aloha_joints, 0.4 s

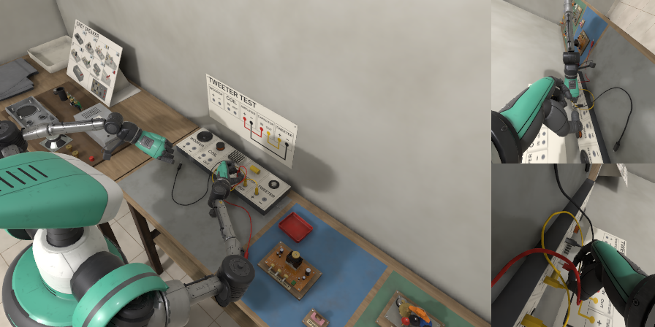R joints 69 16 -84 75 -7 -29 -2, 678 74 879, 93 -13 -34, 13 99 -2, 1, tips 18 34 107, 19 56 108, 6 44 65, -10 42 58, -21 41 53. L joints 86 88 -76 127 104 -43 -56, 462 220 1001, 51 0 -86, -15 99 -9, 16, tips 17 -25 107, 17 -69 107, 6 -43 74, -10 -40 66, -21 -39 59. Torso joints 238. Base. Camera 6 -599 1940, 49 47 -73, 70 -72 1
[1.493, 1.533, -1.318, 2.222, 1.807, -0.747, -0.985, 0.16, 0.017, -0.025, 0.107, 0.017, -0.069, 0.107, 0.006, -0.043, 0.074, -0.010, -0.040, 0.066, -0.021, -0.039, 0.059, 1.209, 0.274, -1.458, 1.317, -0.123, -0.515, -0.027, 0.01, 0.018, 0.034, 0.107, 0.019, 0.056, 0.108, 0.006, 0.044, 0.065, -0.010, 0.042, 0.058, -0.021, 0.041, 0.053, 0.238, 0.000, 0.000, 0.000]

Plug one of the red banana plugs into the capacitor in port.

[1.493, 1.533, -1.318, 2.222, 1.807, -0.747, -0.985, 0.17, 0.017, -0.025, 0.107, 0.017, -0.069, 0.107, 0.006, -0.044, 0.074, -0.010, -0.040, 0.066, -0.022, -0.040, 0.059, 1.184, 0.262, -1.448, 1.294, -0.168, -0.503, -0.017, 0.00, 0.018, 0.037, 0.105, 0.019, 0.052, 0.106, 0.006, 0.044, 0.065, -0.010, 0.042, 0.058, -0.021, 0.041, 0.053, 0.238, 0.000, 0.000, 0.000]
